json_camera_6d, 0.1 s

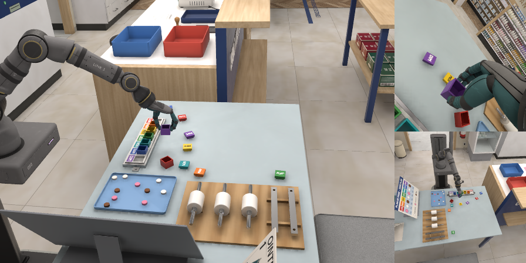R -116 -16 1483, 5 86 51, 100 -3 -3, 29, tips 13 19 104, 17 60 105, 3 61 105. Base. Camera 1682, -5 -86 -51
{"arm": {"position": [-0.116, -0.016, 1.483], "rotation": [0.008, -0.511, 0.860, 0.999, -0.035, -0.030], "gripper": 0.029, "thumb": [0.013, 0.019, 0.104], "index": [0.017, 0.060, 0.105], "middle": [0.003, 0.061, 0.105]}, "base": [0.000, 0.000, 0.000]}

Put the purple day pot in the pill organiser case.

{"arm": {"position": [-0.132, -0.006, 1.473], "rotation": [0.034, -0.511, 0.859, 0.998, -0.021, -0.052], "gripper": 0.014, "thumb": [0.014, 0.035, 0.100], "index": [0.017, 0.050, 0.103], "middle": [0.003, 0.056, 0.104]}, "base": [0.000, 0.000, 0.000]}
